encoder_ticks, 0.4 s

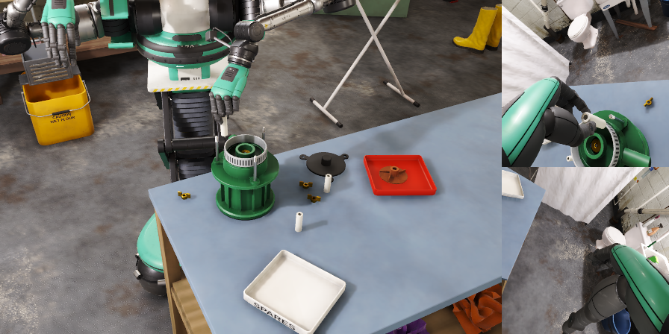R joints 80 73 -24 127 -92 110 -135, 362 -283 1240, 1 -1 -100, 100 0 1, 96, tips 15 -12 123, 21 106 124, 4 106 125, -13 107 122, -28 104 102. L joints 129 48 -113 114 94 -51 30, 481 76 1095, 0 1 -100, -79 61 0, 3, tips 16 -35 124, 16 -61 125, 6 -45 63, -10 -43 56, -22 -42 51. Torso joints 281. Base. Camera 1574 -7 1782, -78 11 -61, 13 99 1
2959,2876,1777,3495,999,3305,516,96,15,-12,123,21,106,124,4,106,125,-13,107,122,-28,104,102,3512,2597,763,3346,3112,1465,2384,3,16,-35,124,16,-61,125,6,-45,63,-10,-43,56,-22,-42,51,281,0,0,2048

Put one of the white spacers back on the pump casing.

2959,2877,1777,3495,999,3304,516,96,15,-12,123,21,106,124,4,106,125,-13,107,122,-28,104,102,3513,2572,768,3358,3096,1469,2433,0,17,-48,119,17,-49,121,6,-45,63,-10,-42,56,-21,-41,51,281,0,0,2048
